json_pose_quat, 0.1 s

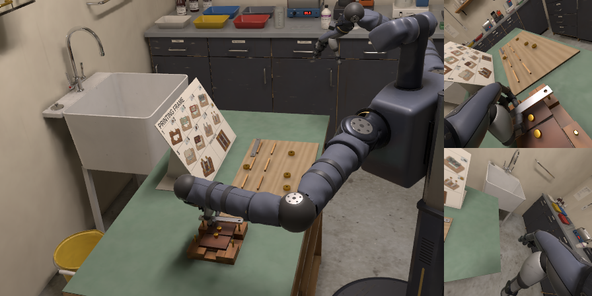R 537 -246 293, 0 0 -100, 100 0 0, 96, tips 15 -12 123, 21 106 124, 4 106 125, -13 107 122, -28 104 102. L 328 546 54, -4 -4 -100, -52 85 -1, 6, tips 18 -32 106, 18 -61 108, 6 -45 63, -10 -43 56, -22 -41 51. Base. Camera -607 1228 966, 68 -54 -50, -65 -75 -8
{"right": {"position": [0.537, -0.246, 0.293], "rotation": [0.000, -0.707, -0.707, 0.000], "gripper": 0.096, "thumb": [0.015, -0.012, 0.123], "index": [0.021, 0.106, 0.124], "middle": [0.004, 0.106, 0.125], "ring": [-0.013, 0.107, 0.122], "little": [-0.028, 0.104, 0.102]}, "left": {"position": [0.328, 0.546, 0.054], "rotation": [0.026, 0.272, -0.962, 0.014], "gripper": 0.006, "thumb": [0.018, -0.032, 0.106], "index": [0.018, -0.061, 0.108], "middle": [0.006, -0.045, 0.063], "ring": [-0.010, -0.043, 0.056], "little": [-0.022, -0.041, 0.051]}, "base": [0.000, 0.000, 0.000]}

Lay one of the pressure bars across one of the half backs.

{"right": {"position": [0.537, -0.247, 0.293]}, "left": {"position": [0.327, 0.545, 0.055], "rotation": [0.009, 0.268, -0.963, 0.006], "gripper": 0.000, "thumb": [0.018, -0.041, 0.103], "index": [0.020, -0.051, 0.103], "ring": [-0.010, -0.044, 0.056], "little": [-0.021, -0.041, 0.052]}}
